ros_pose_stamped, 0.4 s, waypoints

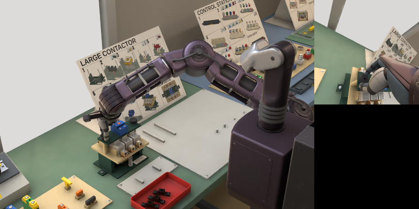R 540 114 135, 0 0 -100, 88 -47 0, 11, tips 12 22 104, 13 53 105, 5 38 53, -9 36 47, -19 35 43. Base. Camera -394 896 979, 58 -63 -52, -74 -67 -1
pose: {position: {x: 0.5403, y: 0.1142, z: 0.1347}, orientation: {x: -0.858, y: -0.513, z: 0.001, w: 0.000}}
gripper: {position: 0.0112}
thumb: {thumb_x: 0.0116, thumb_y: 0.0219, thumb_z: 0.1041}
index: {index_x: 0.0127, index_y: 0.0533, index_z: 0.1054}
middle: {middle_x: 0.0053, middle_y: 0.0381, middle_z: 0.0528}
ring: {ring_x: -0.0087, ring_y: 0.0362, ring_z: 0.0470}
little: {little_x: -0.0185, little_y: 0.0353, little_z: 0.0428}
base: {forward: 0.0000, left: 0.0000, turn_left: 0.000}

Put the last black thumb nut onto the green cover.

pose: {position: {x: 0.5401, y: 0.1142, z: 0.1338}, orientation: {x: -0.600, y: -0.800, z: 0.001, w: 0.003}}
gripper: {position: 0.0129}
thumb: {thumb_x: 0.0126, thumb_y: 0.0204, thumb_z: 0.1041}
index: {index_x: 0.0126, index_y: 0.0554, index_z: 0.1055}
middle: {middle_x: 0.0052, middle_y: 0.0382, middle_z: 0.0528}
ring: {ring_x: -0.0090, ring_y: 0.0356, ring_z: 0.0466}
little: {little_x: -0.0181, little_y: 0.0349, little_z: 0.0428}
base: {forward: 0.0001, left: 0.0002, turn_left: 0.000}
